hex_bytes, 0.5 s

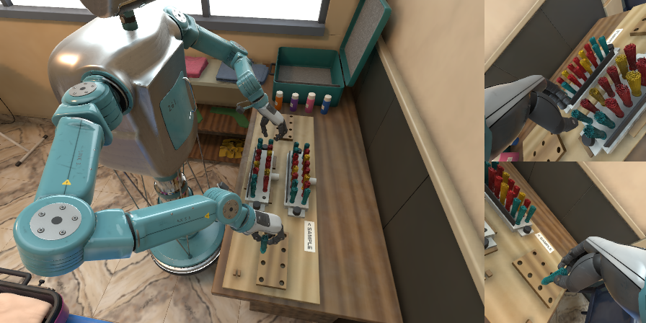R 57 657 313, 1 100 0, 100 0 5, 13, tips 16 31 124, 22 59 126, 4 59 125. L 112 682 752, 0 100 0, -93 0 37, 31, tips 15 -24 124, 21 -69 125, 4 -69 125. Base. Camera 1628, -1 74 67, 100 1 0

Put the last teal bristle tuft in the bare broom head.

D758C779D800800800FE780583C7E67FF7D47EB7FC7EE7F4510946767800800800ABD800800800800800800800800800800800800
